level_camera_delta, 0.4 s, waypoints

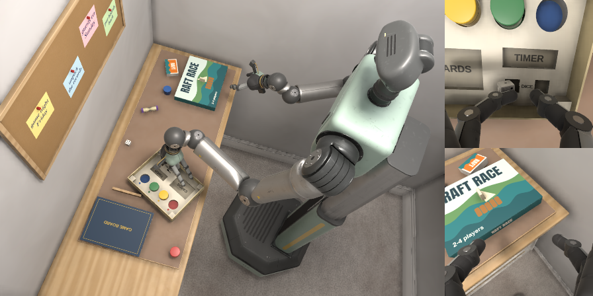R 268 1281 994, -49 71 51, 72 0 69, 90, tips 0 -55 145, 23 101 131, 0 53 147, -23 101 131. L -33 1348 579, -7 100 -4, -74 -3 67, 15, tips 0 24 145, 23 -103 129, 0 -9 142, -23 -102 129. Base. Camera 1408, 12 89 44, 99 -14 0

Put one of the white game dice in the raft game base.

R500500500500500500501t500500500i500502498m500500500r500502498 L504509497500500500534t500500500i500500500m500465509r500500500 B500500500
